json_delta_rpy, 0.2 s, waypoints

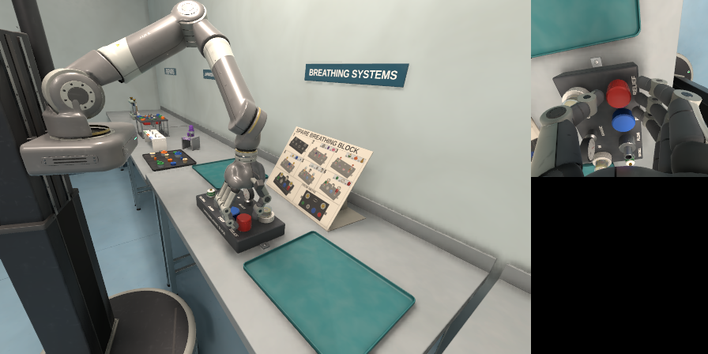R 478 -168 95, -3 0 -100, -99 -14 3, 53, tips 0 -39 176, 30 35 178, 0 37 178, -30 35 178. Base. Camera 355 -786 487, 26 88 -39, 96 -27 4

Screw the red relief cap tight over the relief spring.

{"arm": {"position": {"x": 0.4, "y": -1.1, "z": -0.1}, "rotation": {"roll": 0.0, "pitch": 0.0, "yaw": 27.0}, "grip": 0.34, "thumb": {"thumb_x": 0.0, "thumb_y": 1.0, "thumb_z": -0.1}, "index": {"index_x": 0.0, "index_y": 0.5, "index_z": 0.1}, "middle": {"middle_x": 0.0, "middle_y": -0.5, "middle_z": -0.1}, "ring": {"ring_x": 0.0, "ring_y": 0.5, "ring_z": 0.1}}}
